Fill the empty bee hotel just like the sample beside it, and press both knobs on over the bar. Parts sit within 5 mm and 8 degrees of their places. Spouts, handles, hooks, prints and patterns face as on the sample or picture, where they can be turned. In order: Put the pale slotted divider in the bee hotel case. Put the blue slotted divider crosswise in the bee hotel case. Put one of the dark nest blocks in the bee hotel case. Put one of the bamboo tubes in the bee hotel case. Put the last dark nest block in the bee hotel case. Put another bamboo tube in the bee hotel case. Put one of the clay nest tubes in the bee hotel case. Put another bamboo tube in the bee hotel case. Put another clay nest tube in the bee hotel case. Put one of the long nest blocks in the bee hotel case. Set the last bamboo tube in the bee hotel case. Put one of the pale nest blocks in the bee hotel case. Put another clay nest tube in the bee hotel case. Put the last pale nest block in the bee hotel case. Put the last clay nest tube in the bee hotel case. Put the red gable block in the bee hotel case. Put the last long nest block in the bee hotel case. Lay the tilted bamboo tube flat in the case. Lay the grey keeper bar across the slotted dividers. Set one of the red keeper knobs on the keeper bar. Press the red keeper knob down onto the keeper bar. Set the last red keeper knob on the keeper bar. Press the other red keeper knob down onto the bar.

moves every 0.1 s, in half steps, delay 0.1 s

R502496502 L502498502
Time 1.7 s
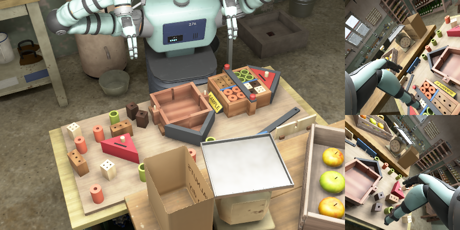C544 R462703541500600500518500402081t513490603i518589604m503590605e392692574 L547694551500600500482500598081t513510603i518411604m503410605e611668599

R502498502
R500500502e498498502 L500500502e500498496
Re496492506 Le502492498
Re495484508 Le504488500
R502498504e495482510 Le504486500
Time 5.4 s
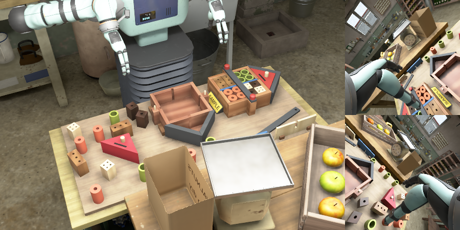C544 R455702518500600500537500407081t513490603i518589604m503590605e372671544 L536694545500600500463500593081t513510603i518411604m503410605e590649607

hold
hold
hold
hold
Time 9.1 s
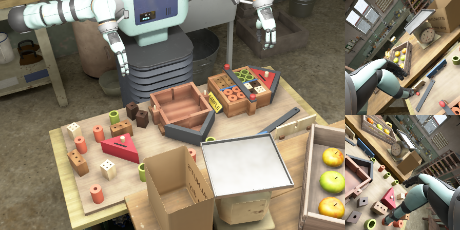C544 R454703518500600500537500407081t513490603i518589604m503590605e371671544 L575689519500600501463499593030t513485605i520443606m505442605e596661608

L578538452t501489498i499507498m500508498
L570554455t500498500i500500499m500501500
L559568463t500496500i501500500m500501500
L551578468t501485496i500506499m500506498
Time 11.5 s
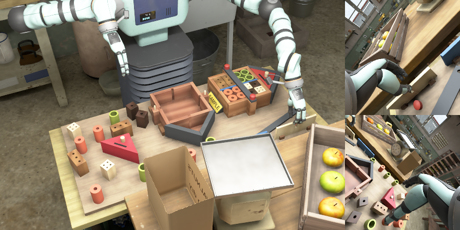C544 R454703517500600500537500407081t513490603i518589604m503590605e371671544 L604756500500600500463500593020t512477605i520444606m505444605e593698595

hold
hold
L500508502
L498518504
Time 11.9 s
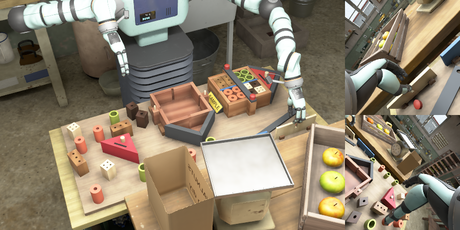C544 R454703518500600500537500407081t513490603i518589604m503590605e371671545 L604756500500600500463500593020t512477605i520444606m505444605e593698595

L498524504
L498526502t500496500i500504500m500503500
L500526502t500494500i500507500m500506500
L500520502t500494500
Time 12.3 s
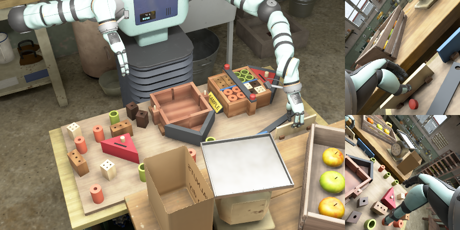C544 R454703518500600500537500407081t513490603i518589604m503590605e371671544 L604762500500600500463500593017t513475605i520446606m505445606e592701595

L498510502t500494500i500507500m500506500
Lt500495500i500507500m500506500
Lt500495500i500507500m500506500
L500496504t500497499i499504498m500501499
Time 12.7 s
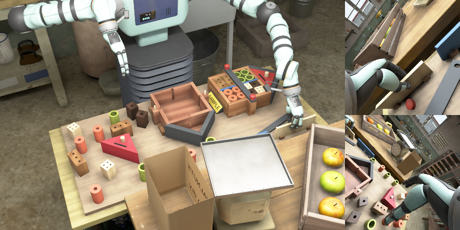C544 R454703518500600500537500407081t513490603i518589604m503590605e371671545 L604764500500600500463500593005t512470605i521453607m505453606e591703594

Lt501490496i498506497m500503497
Lt502483493i498507496m499505496
L500494502t503478491i498509496m499507497
L500480504
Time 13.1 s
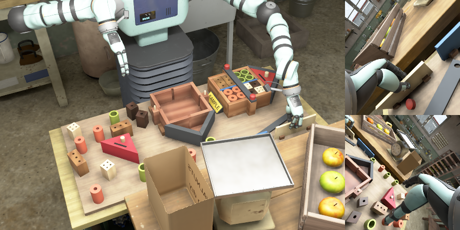C544 R454703517500600500537500407081t513490603i518589604m503590605e371671544 L604764500500600500463500593003t513469605i520454606m505453605e591703594

L498460504t502481492
L488434505500502500500
L475416508502502500500t502481493
L449418514506500502500
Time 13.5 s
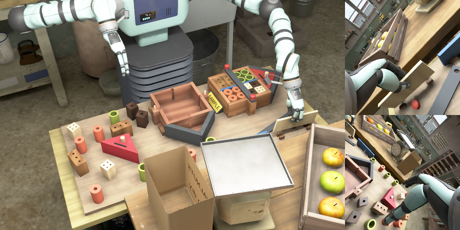C544 R454703518500600500537500407081t513490603i518589604m503590605e371671545 L602754501500600500463500593003t512469604i521454606m505453605e593699596

L424432520510500505500e504454498
L410450523511500507500
L404464522511500507500
L400474524514500505500
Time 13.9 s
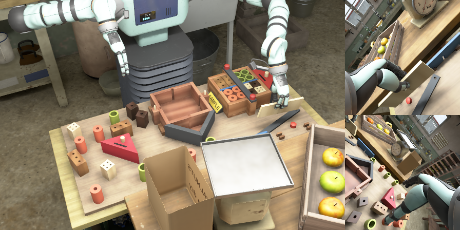C544 R454703518500600500537500407081t513490603i518589604m503590605e371671544 L586742505497600507463493593003t512469605i521454606m505453606e595690597

L398480526514500505500
L396486526513500507500
L396492526513500507500
L396494524511500507500
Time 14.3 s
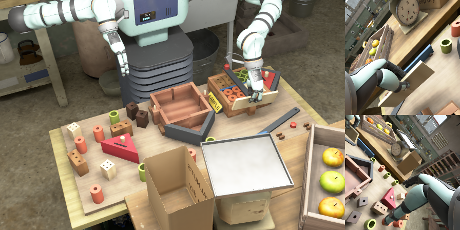C544 R454703518500600500537500407081t513490603i518589604m503590605e371671544 L563738510493598516464483592003t512469605i521454606m505453606e592685593

L396496524511502507500i497511495m500508495
L398498526513502507500
L398498526513500507500
L398500526512500505500
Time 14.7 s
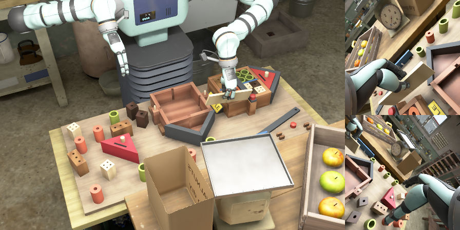C544 R454703517500600500537500407081t513490603i518589604m503590605e371671544 L537738516488596526465472589003t512469605i521455606m506453605e583682583

L398502524512500505500
L398502524511500507500
L400504526511500507500
L404510524511500507500t504482492i497510496m499508496
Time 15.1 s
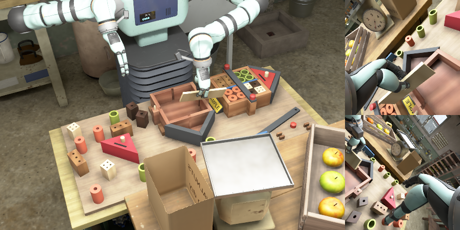C544 R454703517500600500537500407081t513490603i518589604m503590605e371671544 L515740521484593534466463586003t511469605i521455606m506452605e571681575

L412514523512500505500
L436516517508500505500
L465516511
L485512507502500502500
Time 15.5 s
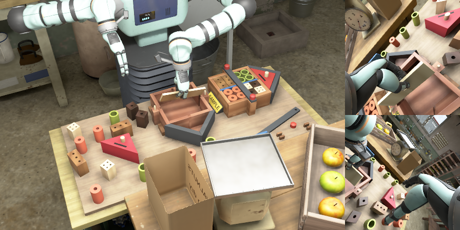C544 R454703517500600500537500407081t513490603i518589604m503590605e371671544 L500744525482590540467457584003t512469604i520454606m505453605e562682570

L498504504
hold
hold
hold
hold
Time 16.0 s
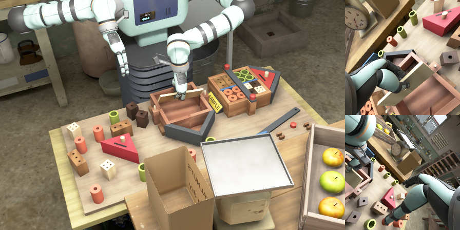C544 R454703517500600500537500407081t513490603i518589604m503590605e371671544 L499744525481590540468456584003t512469604i520454606m505453605e561683570

hold
L504498502
hold
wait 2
L504504502499494492500
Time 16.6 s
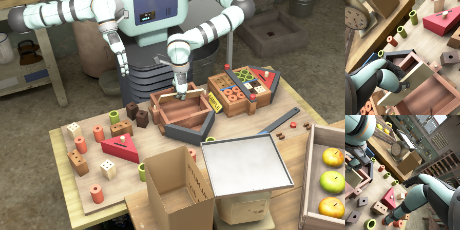C544 R454703517500600500537500407081t513490603i518589604m503590605e371671544 L500745525481590540468456584003t512469604i520454606m505453605e561683570

L504510500499490486500
L502510502501494490500t505482493
L502506504
L506502504
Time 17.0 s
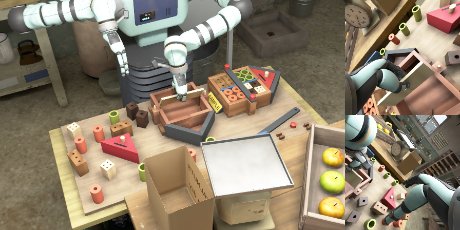C544 R454703517500600500537500407081t513490603i518589604m503590605e371671544 L500747524486591540461458582003t512469604i520454606m505453605e558682569

L510500505500500498500
L504502502502500494500
L498504502503500490500
L498504498
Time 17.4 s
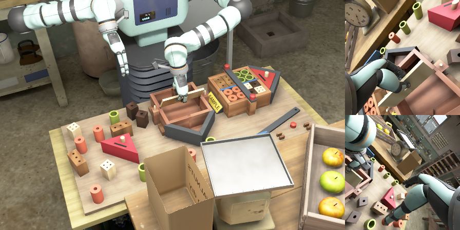C544 R454703517500600500537500407081t513490603i518589604m503590605e371671544 L501748524488591541460458581003t513469604i520454606m505453605e556682568

L502500496498500498500
L500496504486500495500
L495494516473500488500
L492494521467500487500
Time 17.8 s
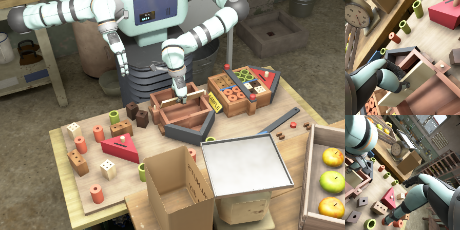C544 R454703517500600500537500407081t513490603i518589604m503590605e371671544 L500749524493594535458466584003t513469604i520454606m505452605e556680568

L492496523465500487500
L492498523465500487500
L492500521469500487500
L495502516479500490500
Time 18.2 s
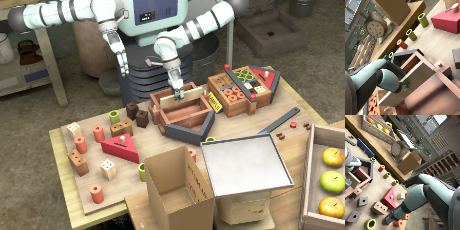C544 R454703518500600500537500407081t513490603i518589604m503590605e371671544 L499749527501599512456490589003t513469604i520454606m505453605e554676568

L497500510488498495500
L499498508494498498500
L502496504498500500500
hold
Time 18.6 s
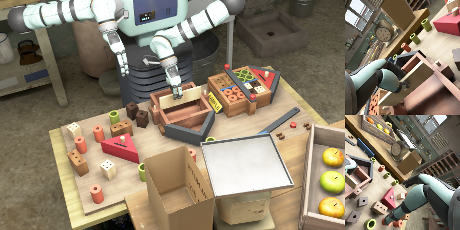C544 R454703517500600500537500407081t513490603i518589604m503590605e371671544 L498749529506600500455502589003t513469604i520454606m505453605e551674567

hold
L500506506498500498500t503482493m499508497
L500518506494502496500
L500526506
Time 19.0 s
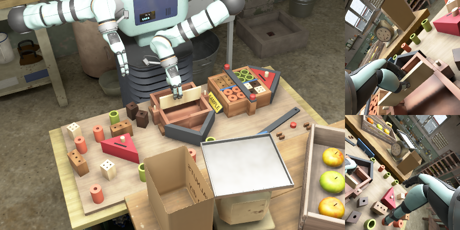C544 R454703517500600500537500407081t513490603i518589604m503590605e371671544 L498751529507600499456504590003t512469604i520454606m505452605e550676567

L500532504
L502534502
L502530502498500500500t502486495i499508497m500506497
L502524504t501495499i500503499m500502499
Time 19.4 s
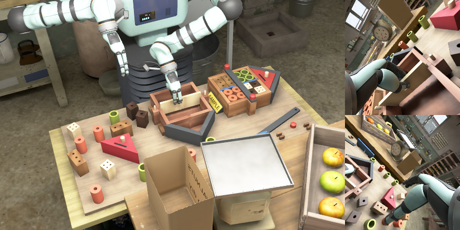C544 R454703517500600500537500407081t513490603i518589604m503590605e371671544 L498758529508600498456505590003t512469604i520454606m505453605e549681566

L500516504t500501500i500499500m500499500
L500506502t500501500i499498500
L502500502t500501500i499498500m500498500
Lt500502500i499498500m500498500
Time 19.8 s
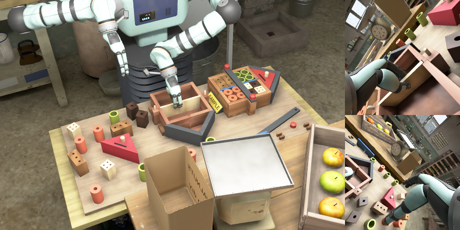C544 R454703517500600500537500407081t513490603i518589604m503590605e371671544 L498762529508600497456506590007t512471605i520452606m505451606e549683566

Lt500505500i500493500m500494500
Lt500506500
Lt501503500
hold
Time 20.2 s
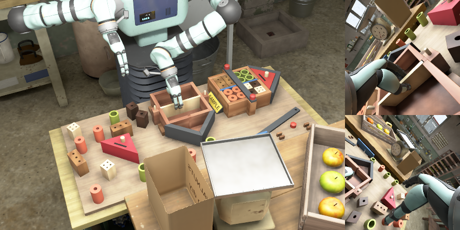C544 R454703517500600500537500407081t513490603i518589604m503590605e371671544 L498762530508600497456506590017t512476605i520446606m505446606e549683566

L500490502t501501500
L500476502t500501500
L504452500
L510428497
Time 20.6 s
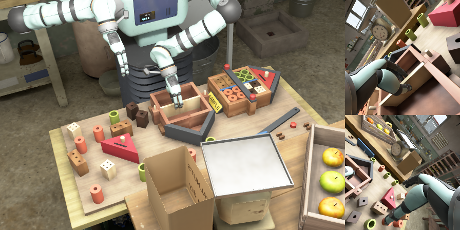C544 R454703517500600500537500407081t513490603i518589604m503590605e371671544 L498758529508600497456506590019t513476605i520445606m505445606e549679566

L528428480
L551450460502502502500
L571474444
L579490438502502504500
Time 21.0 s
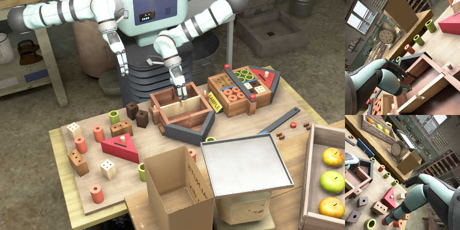C544 R454703518500600500537500407081t513490603i518589604m503590605e371671544 L506746523507600498457505590019t513477605i520445606m505445606e559674570

L579496436500504504500
L577498436500504502500
L577496438500504502500
L577496438
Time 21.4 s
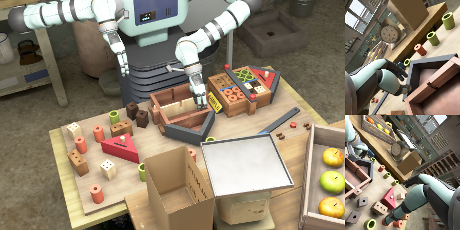C544 R454703517500600500537500407081t513490603i518589604m503590605e371671544 L521746510505600499459503591019t513477605i520445606m505445606e568678573

L577496438500502504500
L577498438500504504500
L577498436
L577498436498502502500
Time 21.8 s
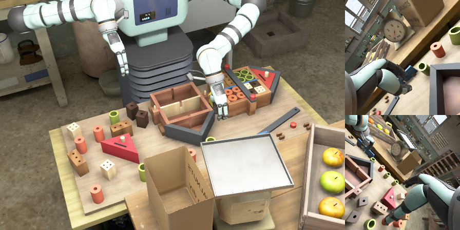C544 R454703517500600500537500407081t513490603i518589604m503590605e371671544 L538746495502600500461501592019t513477605i520445606m505445606e572683575

L569510443500502504500
L556532454
L536544471498502502500
L517540487
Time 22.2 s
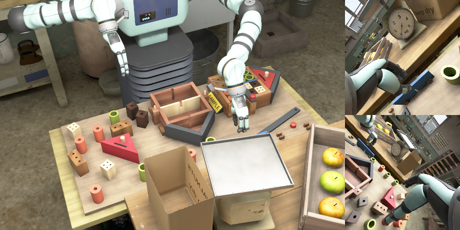C544 R454703517500600500537500407081t513490603i518589604m503590605e371671544 L554751482500600501463499593019t513477605i520445606m505445606e568692573

L504526498
L498512504
L498502504
hold
